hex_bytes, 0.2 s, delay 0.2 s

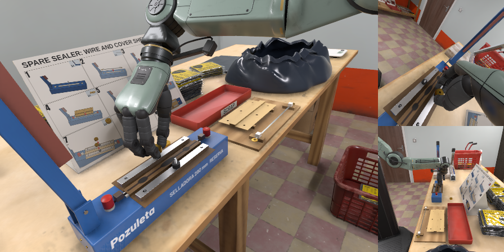R -91 254 394, -1 100 0, -49 0 -87, 15, tips 20 39 149, 31 72 150, 8 73 149, -13 52 68. Base. Camera 352, -4 48 88, 100 9 0

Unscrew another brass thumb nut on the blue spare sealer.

800800800800800800FF77EE8047FC800800800800800800800800800800800800
